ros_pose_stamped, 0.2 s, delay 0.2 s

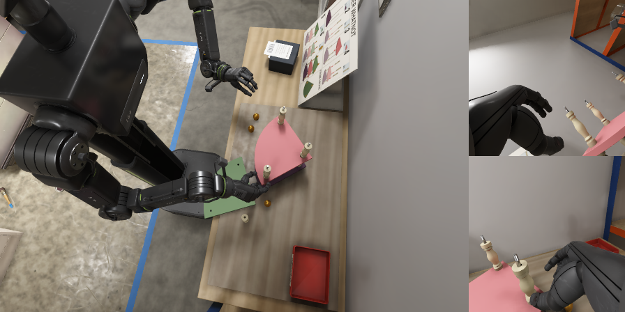R 481 -123 201, 41 64 -65, 85 -53 0, 26, tips 13 13 105, 12 66 106, 5 37 63, -8 34 56, -18 33 51. L 403 190 212, 82 -43 -37, -33 17 -93, 40, tips 13 -13 105, 20 -66 105, 5 -66 106, -9 -34 55, -18 -33 50. Base. Camera 491 -308 941, -14 32 -94, 98 17 -8
right_pose: {position: {x: 0.4808, y: -0.1227, z: 0.2008}, orientation: {x: -0.795, y: -0.438, z: -0.368, w: 0.202}}
right_gripper: {position: 0.0257}
right_thumb: {thumb_x: 0.0127, thumb_y: 0.0128, thumb_z: 0.1047}
right_index: {index_x: 0.0125, index_y: 0.0656, index_z: 0.1056}
right_middle: {middle_x: 0.0052, middle_y: 0.0365, middle_z: 0.0628}
right_ring: {ring_x: -0.0084, ring_y: 0.0339, ring_z: 0.0558}
right_little: {little_x: -0.0178, little_y: 0.0328, little_z: 0.0506}
left_pose: {position: {x: 0.4033, y: 0.1900, z: 0.2122}, orientation: {x: -0.430, y: 0.708, z: -0.478, w: 0.290}}
left_gripper: {position: 0.0403}
left_thumb: {thumb_x: 0.0127, thumb_y: -0.0129, thumb_z: 0.1046}
left_index: {index_x: 0.0198, index_y: -0.0657, index_z: 0.1054}
left_middle: {middle_x: 0.0050, middle_y: -0.0658, middle_z: 0.1055}
left_ring: {ring_x: -0.0085, ring_y: -0.0335, ring_z: 0.0550}
left_little: {little_x: -0.0181, little_y: -0.0330, little_z: 0.0502}
base: {forward: 0.0000, left: 0.0000, turn_left: 0.000}

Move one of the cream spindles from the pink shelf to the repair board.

right_pose: {position: {x: 0.4849, y: -0.1143, z: 0.1929}, orientation: {x: -0.794, y: -0.437, z: -0.371, w: 0.201}}
right_gripper: {position: 0.0213}
right_thumb: {thumb_x: 0.0127, thumb_y: 0.0178, thumb_z: 0.1042}
right_index: {index_x: 0.0125, index_y: 0.0611, index_z: 0.1051}
right_middle: {middle_x: 0.0052, middle_y: 0.0366, middle_z: 0.0629}
right_ring: {ring_x: -0.0077, ring_y: 0.0340, ring_z: 0.0553}
right_little: {little_x: -0.0179, little_y: 0.0336, little_z: 0.0499}
left_pose: {position: {x: 0.4036, y: 0.1901, z: 0.2122}, orientation: {x: -0.430, y: 0.708, z: -0.479, w: 0.290}}
left_gripper: {position: 0.0399}
left_thumb: {thumb_x: 0.0128, thumb_y: -0.0130, thumb_z: 0.1046}
left_index: {index_x: 0.0197, index_y: -0.0658, index_z: 0.1054}
left_middle: {middle_x: 0.0049, middle_y: -0.0654, middle_z: 0.1056}
left_ring: {ring_x: -0.0086, ring_y: -0.0336, ring_z: 0.0545}
left_little: {little_x: -0.0179, little_y: -0.0331, little_z: 0.0501}
base: {forward: 0.0000, left: -0.0001, turn_left: 0.000}
